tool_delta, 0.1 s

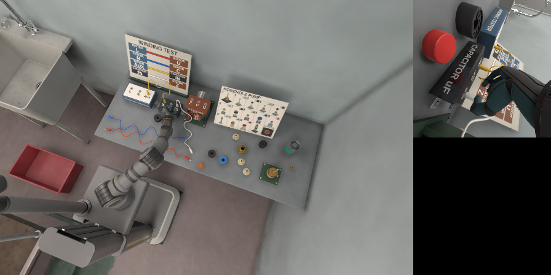R -185 1343 635, 56 48 67, -74 -6 67, 14, tips 14 20 91, 14 58 92, 5 36 61. Base. Camera 1416, 2 95 31, 100 -2 0

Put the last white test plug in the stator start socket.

R502500496500500500499t500501500i500500500m500501501 B500500500
